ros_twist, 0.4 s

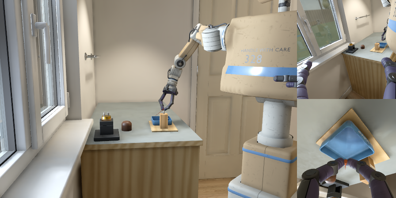R -61 -647 94, 46 3 -89, -10 99 -1, 2, tips 0 -11 145, 0 8 146. L 268 106 322, 11 -99 -7, -98 -10 -18, 126, tips 0 75 146, 0 -74 147. Base. Camera 1037 348 389, -69 -71 -16, -72 70 0

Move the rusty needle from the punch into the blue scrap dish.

right_twist: {linear: {x: -0.006, y: 0.000, z: -0.008}, angular: {x: 0.03, y: 0.00, z: -0.03}}
right_gripper: {position: 0.000}
right_thumb: {thumb_x: 0.000, thumb_y: 0.000, thumb_z: 0.000}
right_index: {index_x: 0.000, index_y: 0.000, index_z: 0.000}
left_twist: {linear: {x: 0.000, y: 0.000, z: 0.000}, angular: {x: 0.00, y: 0.00, z: 0.00}}
left_gripper: {position: 0.126}
left_thumb: {thumb_x: 0.000, thumb_y: 0.000, thumb_z: 0.000}
left_index: {index_x: 0.000, index_y: 0.000, index_z: 0.000}
cmd_vel: {linear: {x: 0.000, y: 0.000}, angular: {z: 0.000}}
